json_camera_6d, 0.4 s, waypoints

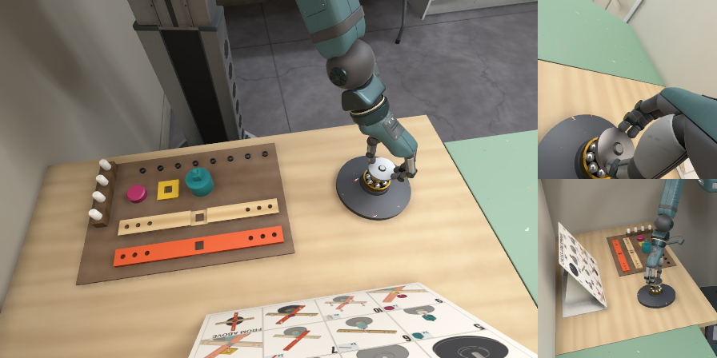R 243 -30 600, 7 51 86, 76 52 -38, 39, tips 14 21 124, 24 74 125, 6 76 125. Base. Camera 605, -5 -51 -86
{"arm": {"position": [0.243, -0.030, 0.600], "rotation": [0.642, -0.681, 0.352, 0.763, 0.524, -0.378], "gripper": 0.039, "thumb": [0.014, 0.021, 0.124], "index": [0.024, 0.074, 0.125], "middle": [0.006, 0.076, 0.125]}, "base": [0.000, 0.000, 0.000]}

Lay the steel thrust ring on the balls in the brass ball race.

{"arm": {"position": [0.243, -0.017, 0.621], "rotation": [0.642, -0.681, 0.352, 0.763, 0.524, -0.379], "gripper": 0.024, "thumb": [0.017, 0.047, 0.117], "index": [0.023, 0.063, 0.123], "middle": [0.006, 0.063, 0.121]}, "base": [0.000, 0.000, 0.000]}
